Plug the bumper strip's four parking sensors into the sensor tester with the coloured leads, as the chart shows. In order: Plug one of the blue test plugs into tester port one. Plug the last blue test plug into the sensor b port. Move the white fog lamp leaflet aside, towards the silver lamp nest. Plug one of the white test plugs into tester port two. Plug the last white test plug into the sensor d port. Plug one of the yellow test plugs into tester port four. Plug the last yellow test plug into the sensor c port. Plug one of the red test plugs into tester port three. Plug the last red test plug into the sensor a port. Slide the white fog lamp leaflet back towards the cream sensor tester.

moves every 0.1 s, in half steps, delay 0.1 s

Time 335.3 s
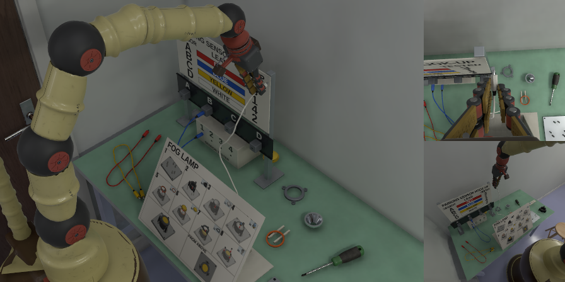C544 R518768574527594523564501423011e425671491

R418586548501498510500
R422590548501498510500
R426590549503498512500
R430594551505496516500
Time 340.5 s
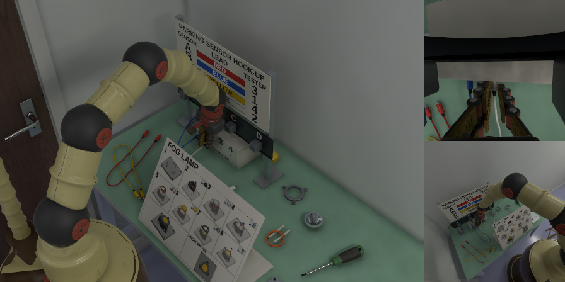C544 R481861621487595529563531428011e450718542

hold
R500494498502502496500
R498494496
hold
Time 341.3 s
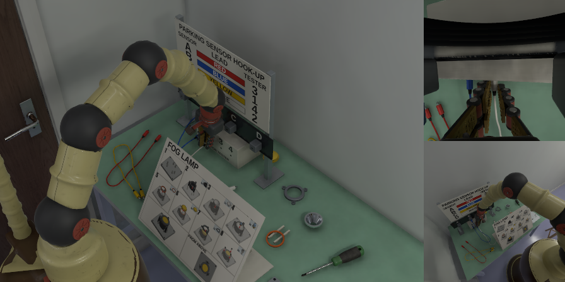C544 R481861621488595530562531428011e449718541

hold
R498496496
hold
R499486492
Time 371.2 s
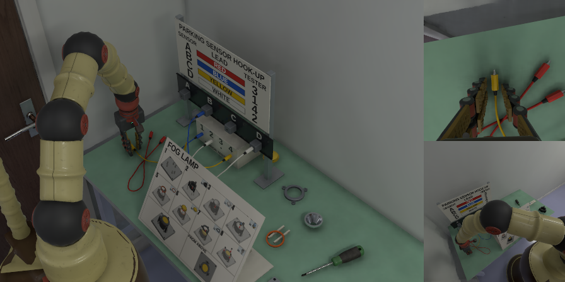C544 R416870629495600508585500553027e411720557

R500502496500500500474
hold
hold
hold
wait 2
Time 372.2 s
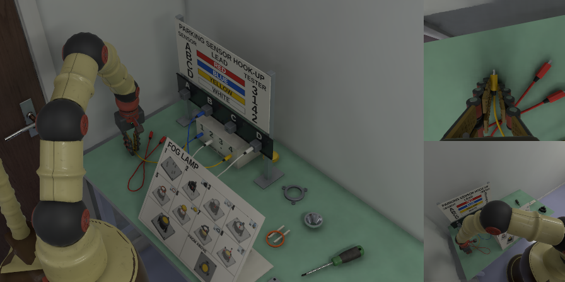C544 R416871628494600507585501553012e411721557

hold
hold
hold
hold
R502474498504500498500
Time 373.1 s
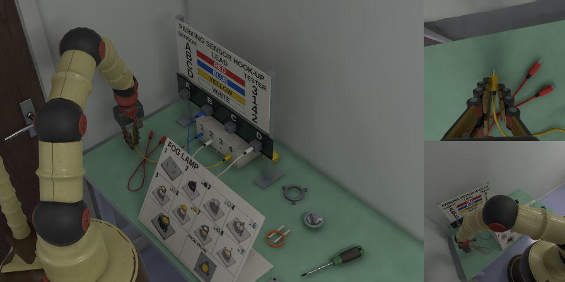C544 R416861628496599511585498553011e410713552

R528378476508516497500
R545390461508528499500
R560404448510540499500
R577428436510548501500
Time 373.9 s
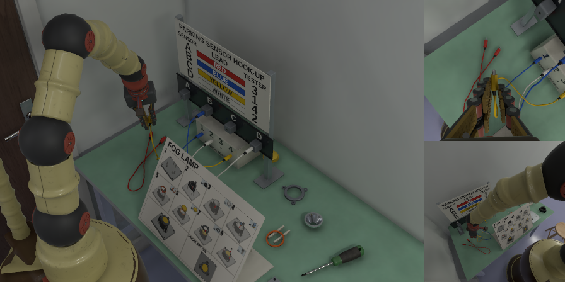C544 R442824607508596527600492498011e415683516

R607478440505562508500
R613484458501562510500
R618488477497562512500
R621498497489562511500
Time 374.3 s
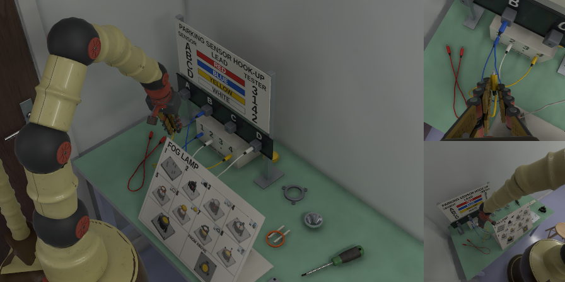C544 R461821597513595527592499461011e421681511

R618510511483558513500
R597536521481542513500
R568558523485526511500
R539560517492512505500
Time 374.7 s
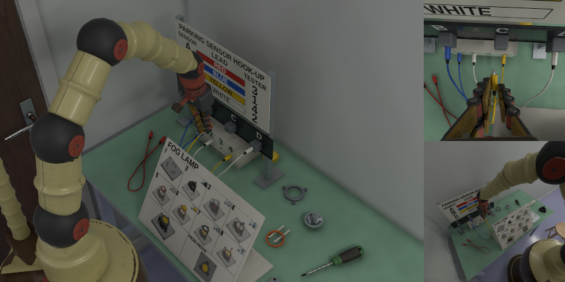C544 R486826600509599510568501427011e437693525

R517544507498504502500
R504520500500500500500
hold
R500498498
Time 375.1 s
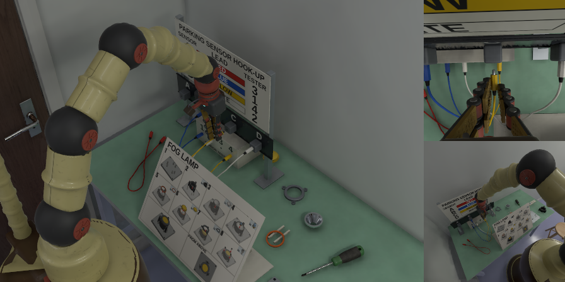C544 R490834602507599507566500425011e440697529

hold
hold
hold
hold
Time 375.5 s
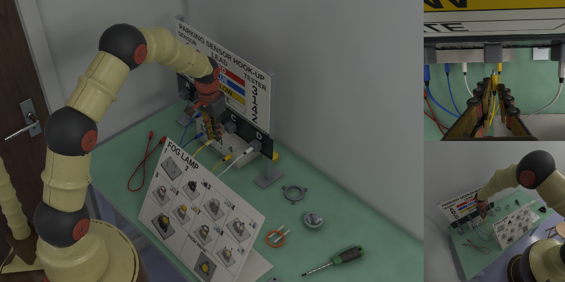C544 R490834602507599507566500425011e440698530

R500494498
R504494500
R506494504
R508494505
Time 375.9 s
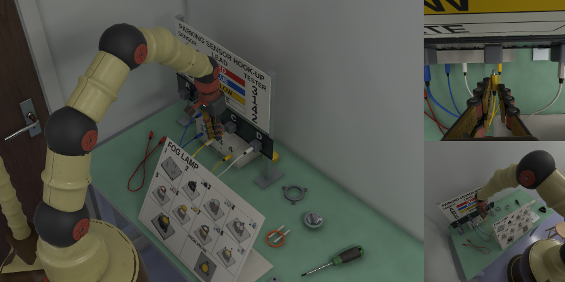C544 R491834602507599507566500425011e441698530

R508494505
R508494505
R508494505
R508496503
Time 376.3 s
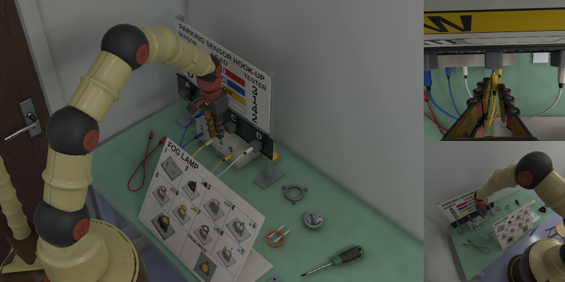C544 R493834604507600507566500425011e442699531

R508496505
R510494507
R511494509
R513494509
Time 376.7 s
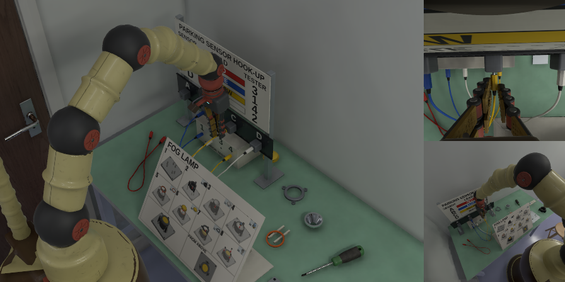C544 R493834604507600506566500425011e443700532

R513494511
R513494509
R513492509
R515492511
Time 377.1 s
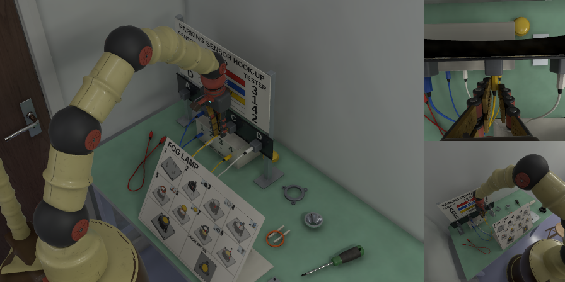C544 R494834605506600506566500425011e444701533

R517492513
R519492515
R502496498502500498500
R500496498504500496500
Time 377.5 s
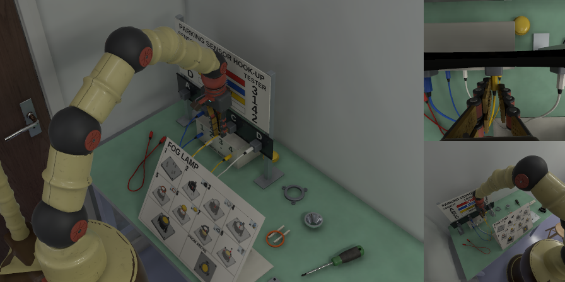C544 R494834605505600505566500425011e444702533

hold
hold
hold
hold
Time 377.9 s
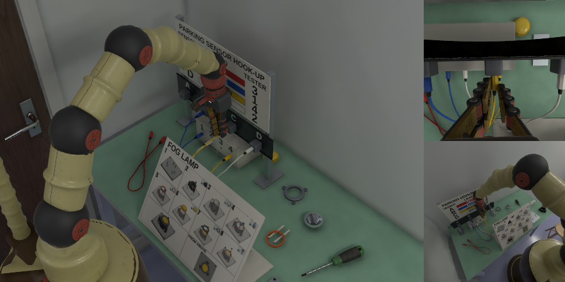C544 R494834605506600506566500425011e443701532

R500494498502500496500
R498494496
hold
R498494496502500500500
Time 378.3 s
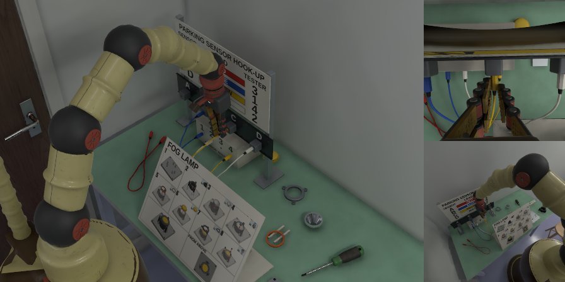C544 R494834605508600506566500425011e442700532

hold
hold
R498494496500500500515
hold
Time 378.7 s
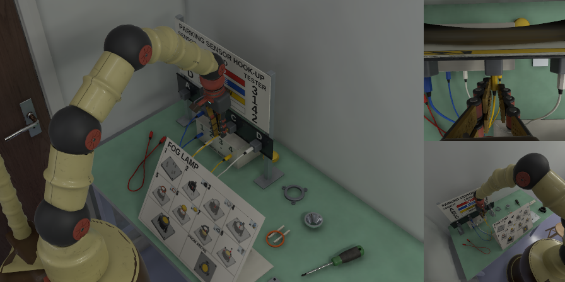C544 R494834605507600507566500425011e443700531

hold
hold
hold
hold
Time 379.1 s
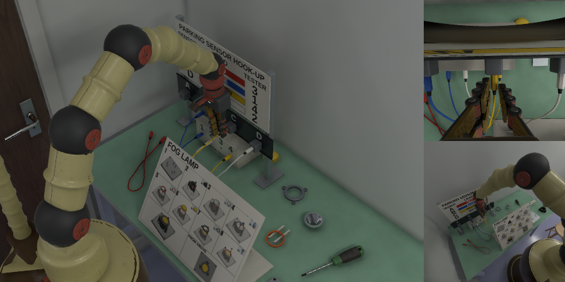C544 R494833605507600507566500425022e442700531

hold
hold
R500492496
R493472489
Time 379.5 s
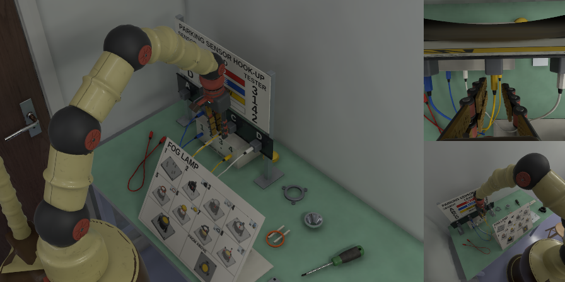C544 R494833605507600507566500425027e442700531

R481452485502500498500
R459436485509496493500
R438434493513490489500
R418450520515478489500
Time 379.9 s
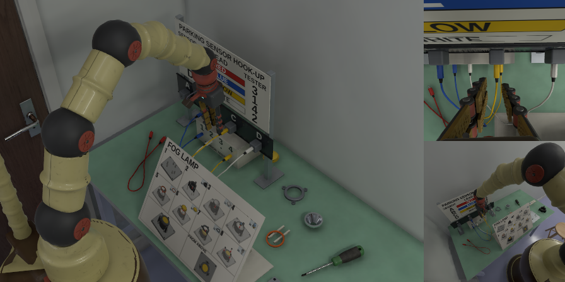C544 R486822603512599512569501427027e434690523

R406476549517470491500
R403500569515466493500
R404508573511464493500
R404516571506464494500
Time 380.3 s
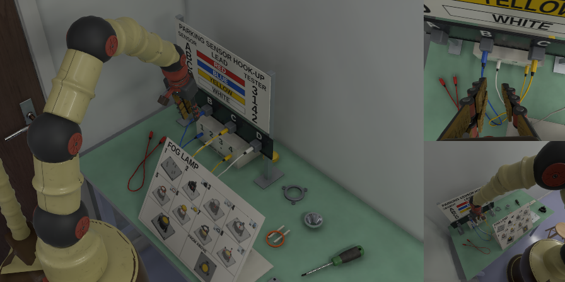C544 R466821616514596525584502446027e424688524

R405524565502464496500
R407536563498466498500
R409546561492468499500
R415558560490470501500
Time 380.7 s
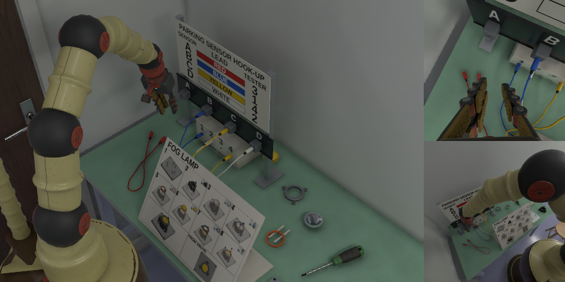C544 R447828630510596526595499468027e418695535

R422570556488470503500
R432584545488474505500
R445594536488480505500
R462598521488486505500
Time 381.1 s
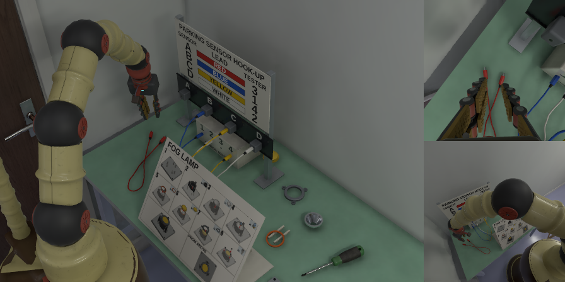C544 R434843641505598518599498484027e415705547

R479592512490492503500
R492572503494496504500
R498548498498498502500
R500522496
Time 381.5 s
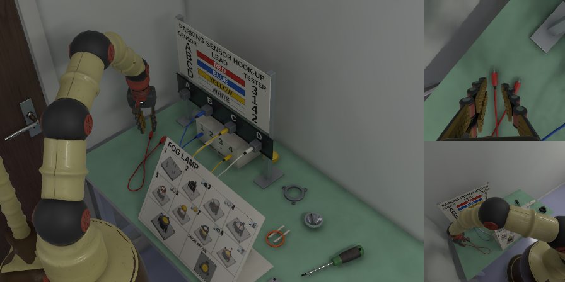C544 R429862644501599511599500490027e415722559

hold
hold
hold
hold
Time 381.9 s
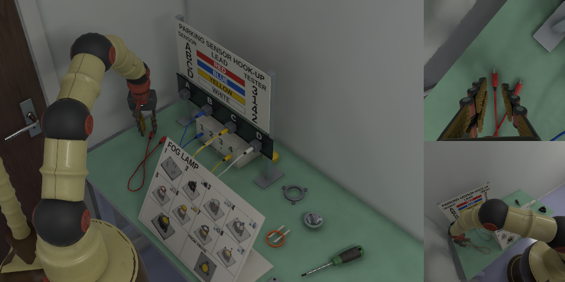C544 R429863643501599511599500490027e415723559

hold
hold
R498494496
hold
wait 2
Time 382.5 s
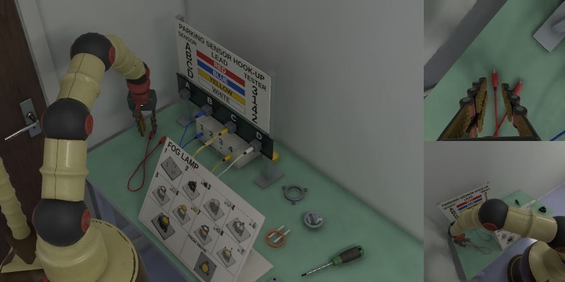C544 R429863643501599511599500490027e415722559

R500510496500502500500
R502522494498502502500
R500528494
R500524496
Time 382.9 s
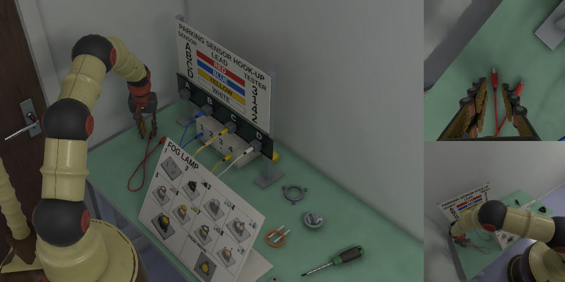C544 R430866643501600510599500489027e415724560

R500518496
R500512496
R500506498
hold
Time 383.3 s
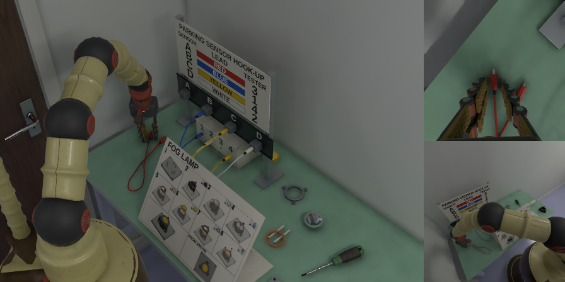C544 R430870643501600510599501489026e416728562

hold
R500502498502500498474
hold
hold
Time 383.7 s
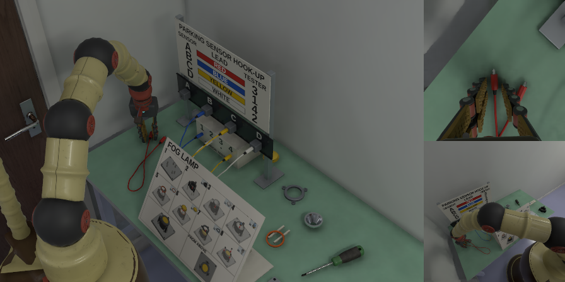C544 R429870643501599510599500489026e416728562

R500502498500500500500
hold
hold
hold
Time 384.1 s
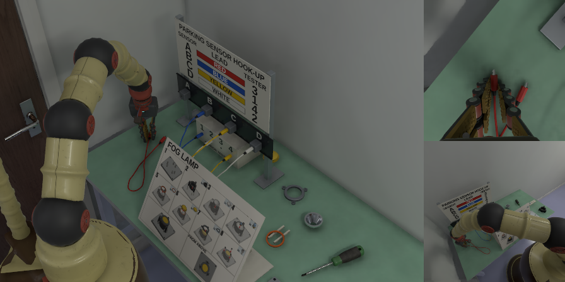C544 R429871643500600510599501489013e416728562

hold
hold
hold
hold
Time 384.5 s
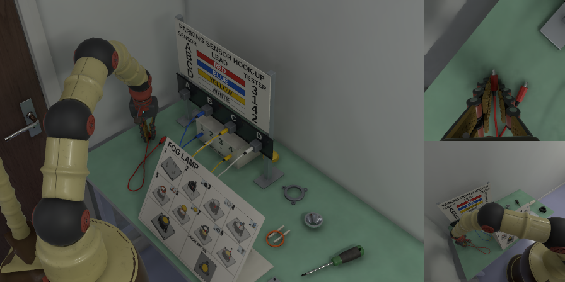C544 R429871643500599510599501489012e416728562

hold
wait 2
R501474492502502498500
R503446488504504498500
R503410484508506499500
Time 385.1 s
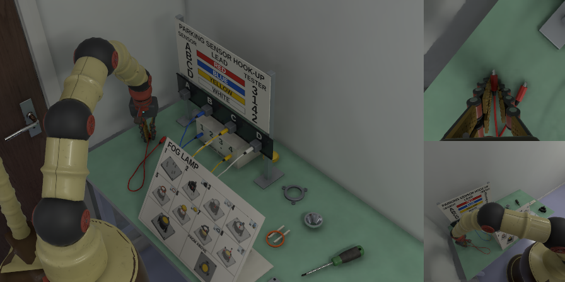C544 R430870643501599510599500488011e416727561

R506392472506510498500
R515382463508516499500
R528386454508520501500
R541398439506526500500
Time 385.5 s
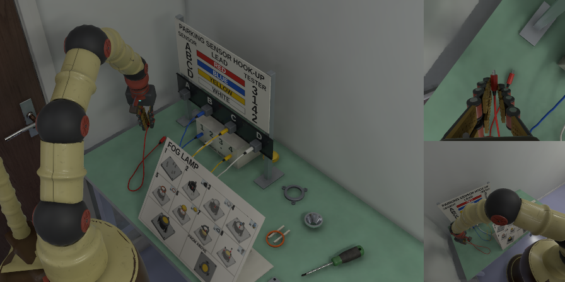C544 R432846637504598518598500479011e415705546

R552414426506532502500
R562432416506536502500
R573444413504540500500
R584454418498542500500
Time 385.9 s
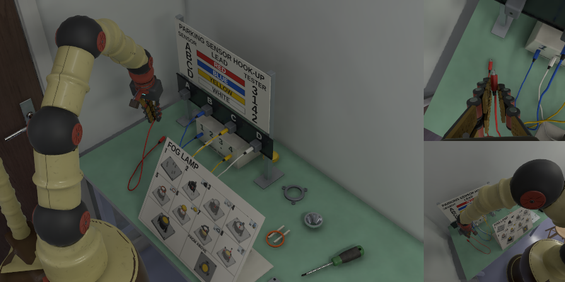C544 R441831624506597522592503461011e417693533

R595462431490542497500
R609482460477542492500
R615504489467538487500
R602536506467528487500
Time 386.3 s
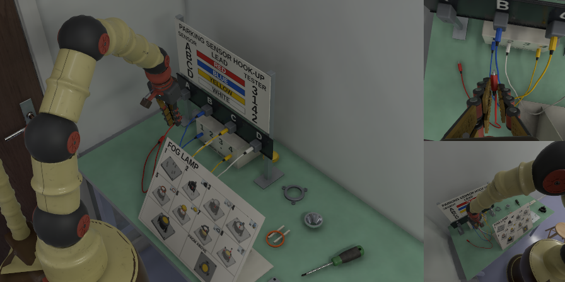C544 R464824609514599510574496433011e425692530

R580560506477520490500
R552576496487510491500
R533576488496504494500
R519580487
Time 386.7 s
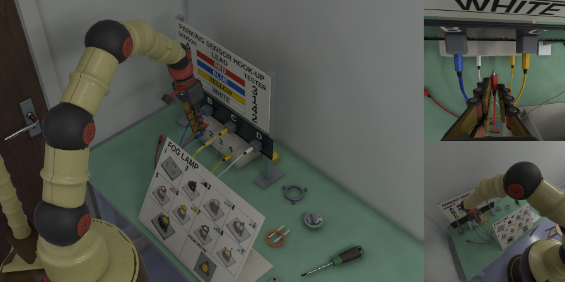C544 R479838611520598492565481426011e432705541

R517580489
R517576491500500500500
R514564495
R511552493
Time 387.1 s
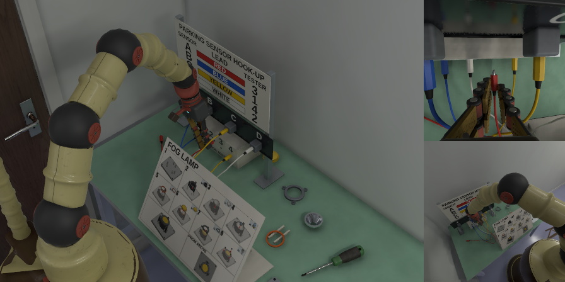C544 R483854609520598492564480426011e436714547

R509540493
R504520494
R500504496
hold
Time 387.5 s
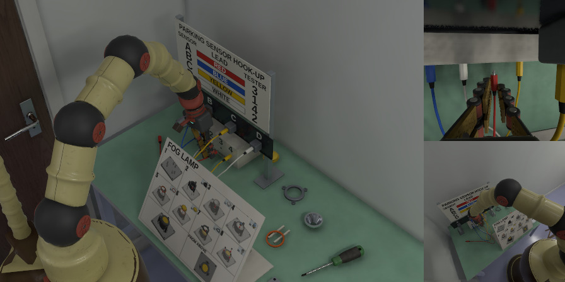C544 R484862609520598492564481426011e438718548

hold
hold
hold
R502496500
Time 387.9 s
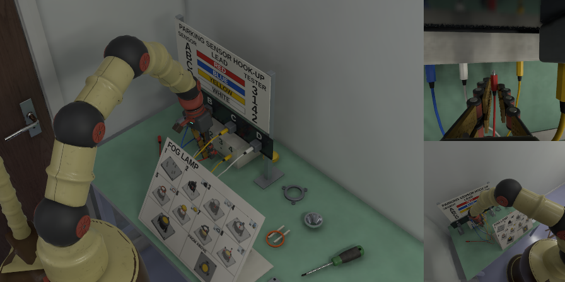C544 R484862609520598492564480426011e438718548

R506494504
R508494507
R508494507
R506494504
